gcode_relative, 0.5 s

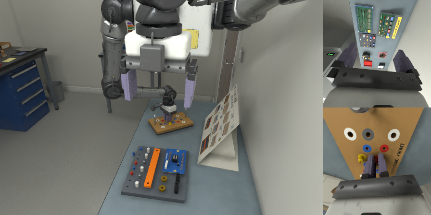R -173 -62 45, 1 -1 -100, -64 -77 0, 11. L 609 90 607, 0 0 -100, 0 100 0, 94. Base. Camera 948 179 779, -84 -21 -50, -24 97 0

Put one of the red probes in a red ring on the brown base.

T1 G91 G1 X0.1 Y0.0 Z-0.3 A0.0 B0.0 C0.0 S25.5
